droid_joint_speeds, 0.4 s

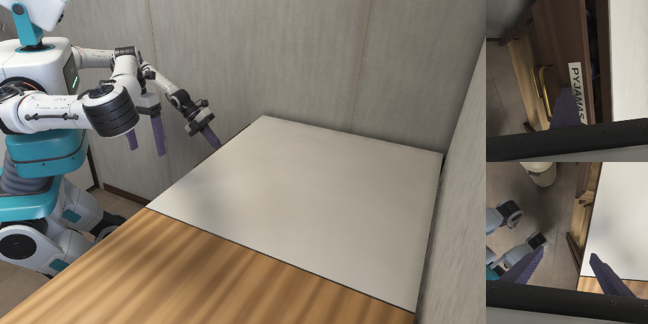R joints 103 44 -87 131 -79 96 42, 328 -160 912, 6 -6 -100, 70 -70 8, 100. L joints 75 40 -102 90 -116 25 109, 601 88 730, 50 -50 -71, 50 -50 70, 0. Torso joints 270. Base. Camera 353 -1137 1417, 23 83 -51, 96 -27 -1

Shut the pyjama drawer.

[0.00, 0.00, 0.00, 0.00, 0.00, 0.00, 0.00, 0.22, 0.00, -0.10, 0.01, -0.11, 0.07, 0.01, -0.05, 1.00, 0.000, 0.000, 0.000, 0.000]
